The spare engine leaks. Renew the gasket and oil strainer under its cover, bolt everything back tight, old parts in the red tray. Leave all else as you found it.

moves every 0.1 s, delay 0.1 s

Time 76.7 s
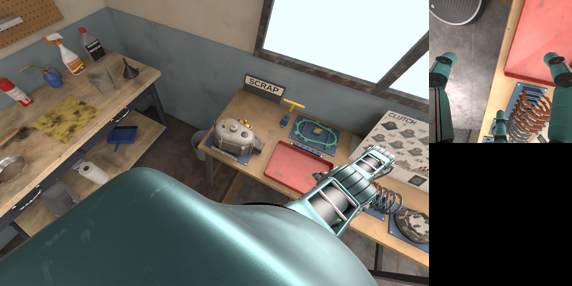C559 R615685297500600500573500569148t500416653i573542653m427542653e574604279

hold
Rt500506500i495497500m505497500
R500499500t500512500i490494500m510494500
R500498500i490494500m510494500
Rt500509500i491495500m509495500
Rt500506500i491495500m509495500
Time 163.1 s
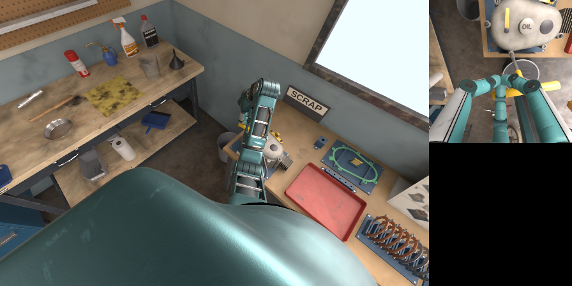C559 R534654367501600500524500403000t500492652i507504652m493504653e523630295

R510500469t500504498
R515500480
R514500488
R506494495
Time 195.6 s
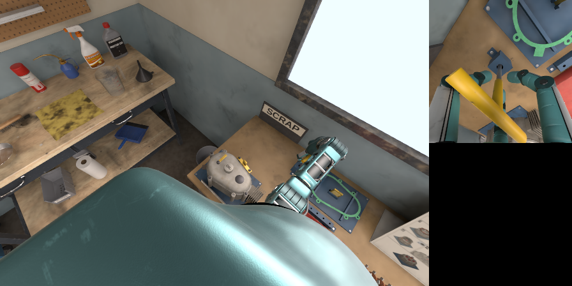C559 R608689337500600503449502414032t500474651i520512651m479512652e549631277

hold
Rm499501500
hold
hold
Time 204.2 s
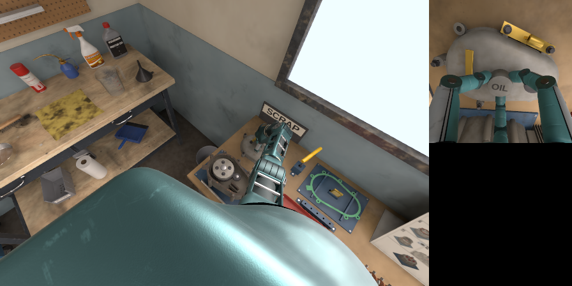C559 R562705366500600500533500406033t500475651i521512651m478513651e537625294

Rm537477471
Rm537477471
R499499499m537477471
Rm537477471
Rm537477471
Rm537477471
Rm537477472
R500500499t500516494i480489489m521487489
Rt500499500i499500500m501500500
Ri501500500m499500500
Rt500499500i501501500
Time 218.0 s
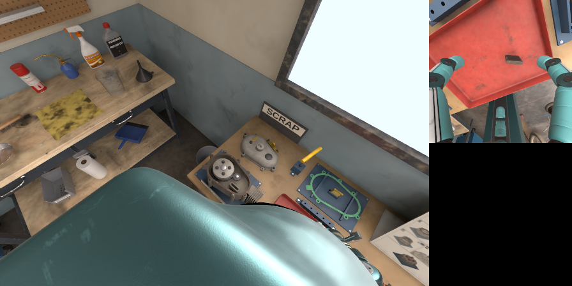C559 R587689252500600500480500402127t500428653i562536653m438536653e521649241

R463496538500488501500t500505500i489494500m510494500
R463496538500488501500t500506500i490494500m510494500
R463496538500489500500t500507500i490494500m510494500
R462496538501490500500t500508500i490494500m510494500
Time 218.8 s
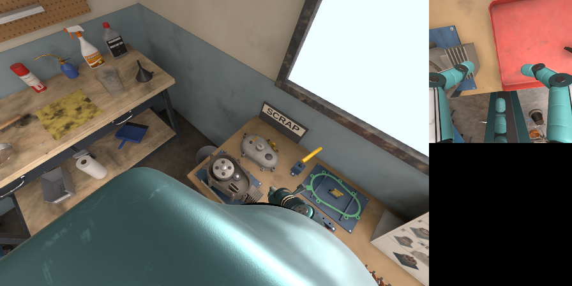C559 R556685284501600499512499401080t500445653i539522651m460523652e503650239

R458499534501493499500t500511496i490494489m510494488
R458500533500494499500t500512491i492495493m509495492
R457500533500494499500t500512488i497498497m503498496
R457501532500494499500t500512487i497499499m502499498
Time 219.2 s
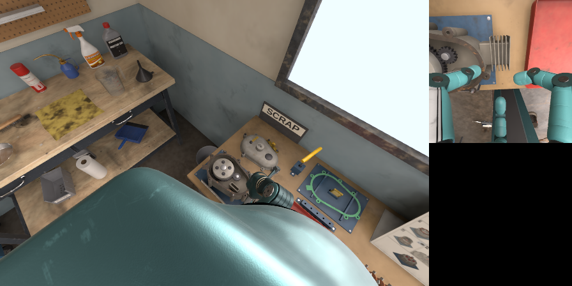C559 R539685298504600498522498403052t500458649i526515637m473515638e502650234

R457501532501494499500t500511492m502499500
R457501532501494499500t500507499i497498498m504498498
R457501532500494499500t500505502i488493493m513492493
R457500532500495498500t500495502i500500501m501500500
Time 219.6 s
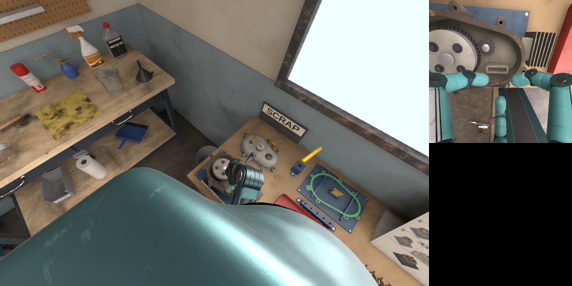C559 R521685311506600499531497405039t500472638i523514636m476514636e506650236

R456500532500495498500t500499497
R457501531500494499500t500502497i505503504m495503504
R460501528500494499500t500503497i503502501m497502501
R465500525500495499500t500502499
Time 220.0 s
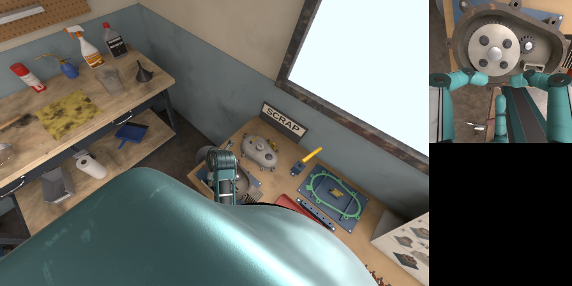C559 R503686325510600498538495408036t500471637i522513636m478513636e508650248

R473500519m499501500
R482500513501498500500
R491500507
hold
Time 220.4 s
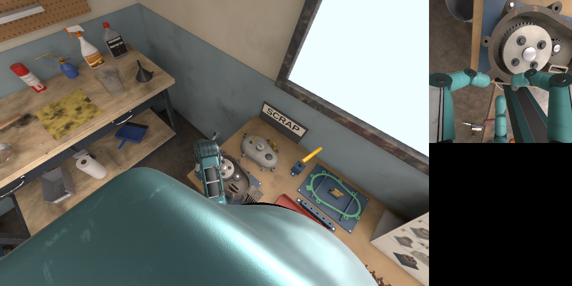C559 R492686333511599499543494410037t500473636i523513636m477513636e505649257

hold
hold
hold
R500508500499499498500
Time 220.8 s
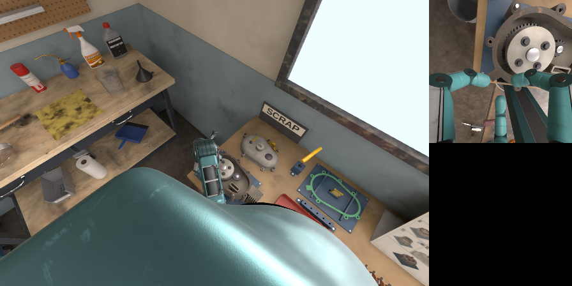C559 R491686334511599499543495410037t500473636i523513636m477513636e505649257

R499517499499499497500
R499524499500499496500
R499526499500500496500
R500522499500500497500
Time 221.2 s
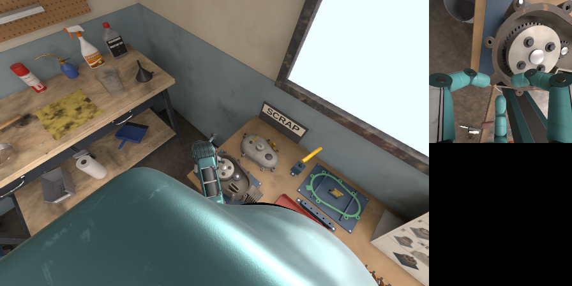C559 R491692334515599499544492410037t500473636i523513636m477513636e505649256

R500516499
R500508499
R500503500
hold
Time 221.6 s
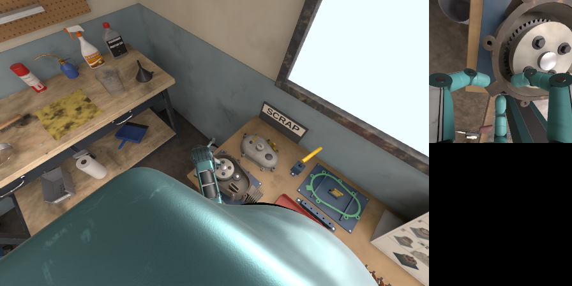C559 R491699334517598498544491410037t500473636i523513636m477513636e505649255

Rt500503500i498499500m502499500
Rt500505500i496498500m504498500
Rt500505500
Rt500499500i499500500m501500500
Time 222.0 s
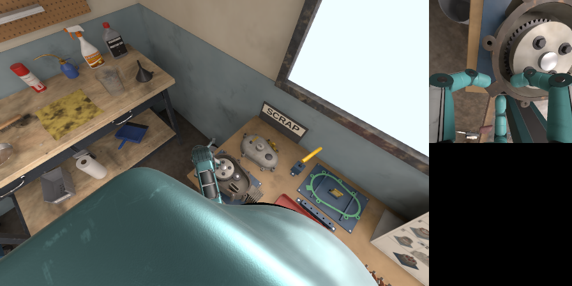C559 R491699334517599499544491410033t500475636i522513636m478513636e505649255

Rt500500499i499499499m501499499
hold
Rt500501500
Rt500501501i499499501m501499501
Ri499499500m501500500
Rt500501500
hold
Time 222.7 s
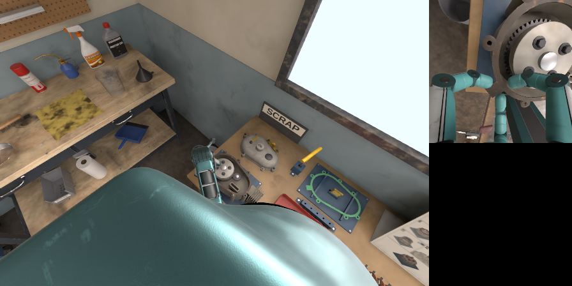C559 R491699334517599499544491410026t500478636i518511636m482511636e505649255

Ri499499500m501499500
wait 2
R500498500500500504500t500501500
R501496500501500509500
R502495500501500512500
R501494500501500513500i501500501m500500501
R501495500501500512500
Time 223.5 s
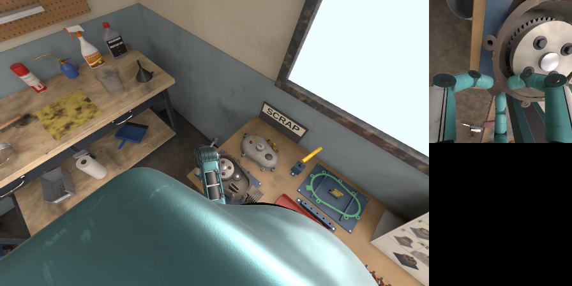C559 R491698334507600499544496410025t500479636i518510636m482510636e506649254

R500496500500500510500
R498497500500500507500
R496497501500500504500t500502501i498499500m502499500
R497495500500500503500t500501500i499499499m501499499
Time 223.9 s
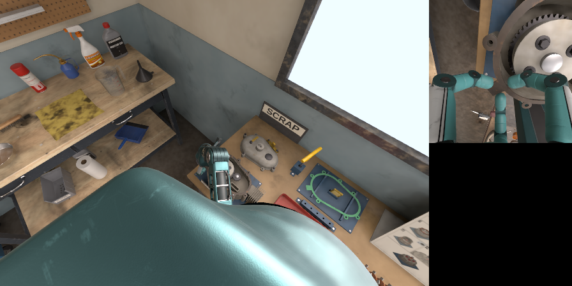C559 R490696334492600500544504410025t500479636i518511637m482510637e507650253

R498492500500500503500
R500491500500500504500i499499499m501499499
R501492500500500504500
R501495501
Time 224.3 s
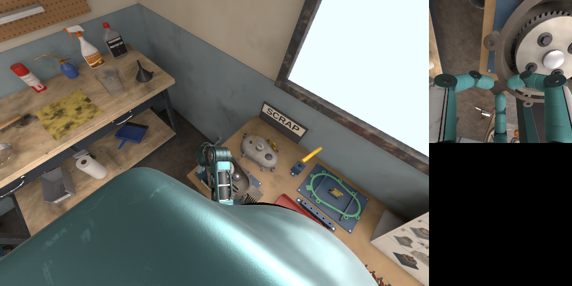C559 R489693334488599500544506410024t500480636i517510636m482510637e507650253

R500498500500500501500
R499500500
hold
hold
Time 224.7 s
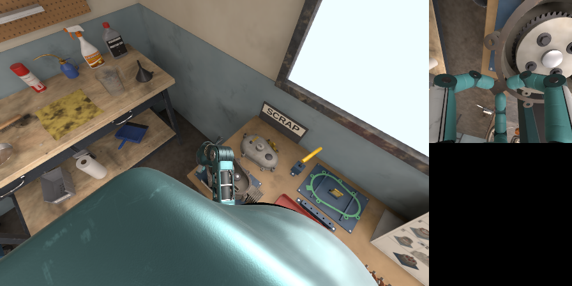C559 R490692334485599501544507411024t500480636i517510636m482510636e508650253

hold
R500496500500500497500
R500492500500500495500
R500489500500500492500
R500489500499500491500
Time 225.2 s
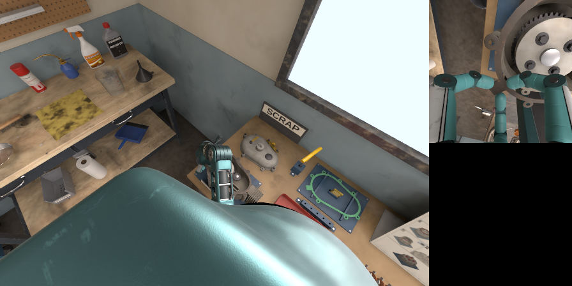C559 R490690334489599501544506411024t500480636i517510636m482510636e507650253

R499490500499500491500
R499492500500500493500
R500495500500500496500
hold
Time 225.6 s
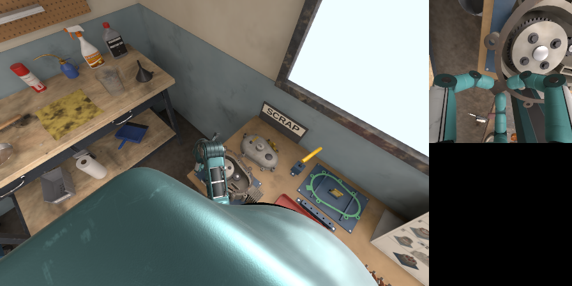C559 R490686334501600500545500410024t500480636i517510636m482510636e506649256

hold
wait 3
R500501500
hold
R500501499
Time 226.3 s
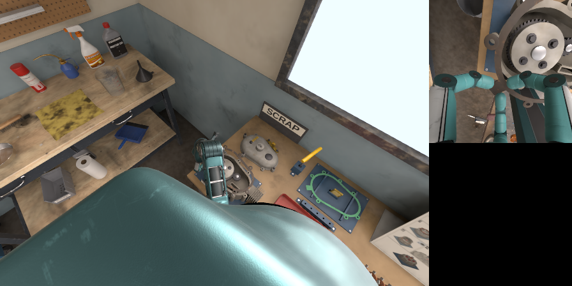C559 R490686334502600500544499410024t500480636i517510636m482510636e506649256

hold
hold
R507500495500501500500
R516500488500503500500
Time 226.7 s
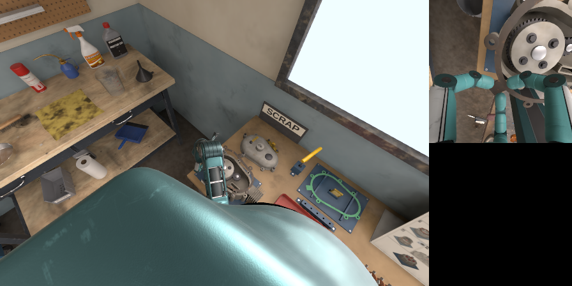C559 R490686334502600500544499410024t500480636i517510636m482510636e506649256

R526500481500504500500
R533500476500505500500
R539501472500506500500
R541501470500507500500
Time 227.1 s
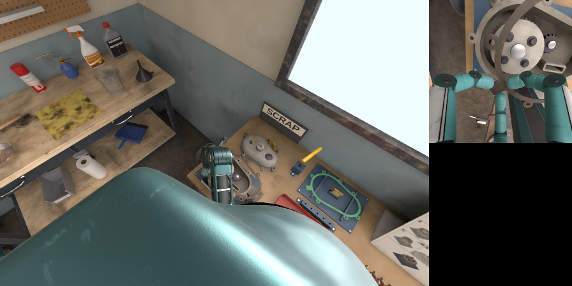C559 R499686326501600500540499408024t500480636i517510636m482510636e508650248

R542501469500507499500
R542501469499507499500
R542501469499507499500
R542500470500507499500
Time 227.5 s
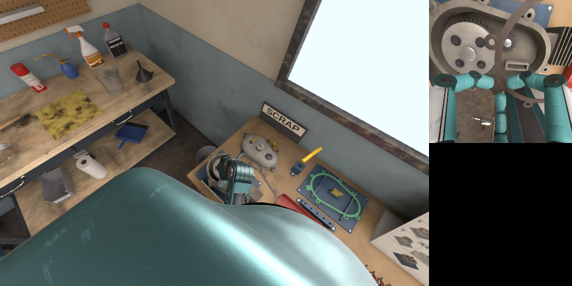C559 R517687314501600500530500405024t500480636i517510636m482510636e507650236

R542501470500507499500
R543501470499507499500
R543503469499507500500
R542504469499506500500
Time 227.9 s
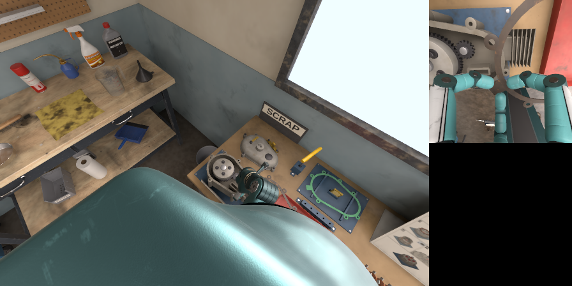C559 R534687301501600500520500402024t500480636i517510636m482510636e501649232

R542508469499506499500
R542510470499506499500
R541513470499507499500
R540515471500506499500
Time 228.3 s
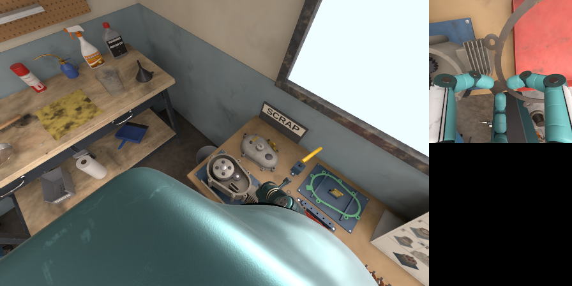C559 R551690287501600500511500401024t500480636i517510636m482510636e499650236

R536517474500505499500
R531516478499505499500
R523513483499504500500
R517508488
